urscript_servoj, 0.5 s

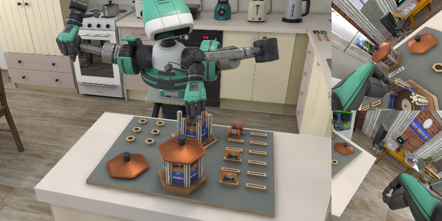R joints 147 79 -84 116 -85 105 -137, 399 -325 287, 0 0 -100, 99 -12 0, 0, tips 13 41 123, 19 51 125, 6 44 68, -10 41 60, -21 40 55. L joints -38 123 67 116 77 -76 64, 536 211 137, 3 7 -100, -99 -11 -4, 0, tips 15 -39 125, 17 -53 126, 7 -44 66, -10 -42 58, -21 -41 53. Torso joints 185. Base. Camera 1543 412 718, -85 -25 -47, -27 96 -3
servoj([2.5706, 1.3766, -1.4613, 2.0268, -1.4844, 1.8388, -2.3925]) # right
rq_move(255) # right
set_thumb([0.013, 0.041, 0.123]) # right
set_index([0.019, 0.051, 0.125]) # right
set_middle([0.006, 0.044, 0.068]) # right
set_ring([-0.010, 0.041, 0.060]) # right
set_little([-0.021, 0.040, 0.055]) # right
servoj([-0.6608, 2.1416, 1.1667, 2.0224, 1.3506, -1.3274, 1.1144]) # left
rq_move(255) # left
set_thumb([0.015, -0.039, 0.125]) # left
set_index([0.017, -0.053, 0.126]) # left
set_middle([0.007, -0.044, 0.066]) # left
set_ring([-0.010, -0.042, 0.058]) # left
set_little([-0.021, -0.041, 0.053]) # left
set_torso([0.185])
set_base([0.000, 0.000, 0.0000])

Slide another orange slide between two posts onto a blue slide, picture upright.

set_thumb([0.015, 0.044, 0.122]) # right
set_index([0.019, 0.048, 0.124]) # right
servoj([-0.6658, 2.1387, 1.1592, 2.0293, 1.3407, -1.3196, 1.1216]) # left
rq_move(243) # left
set_thumb([0.015, -0.031, 0.124]) # left
set_index([0.015, -0.063, 0.126]) # left
set_middle([0.007, -0.044, 0.067]) # left
set_ring([-0.010, -0.041, 0.058]) # left
set_little([-0.021, -0.041, 0.054]) # left
set_base([0.000, 0.000, -0.0003])
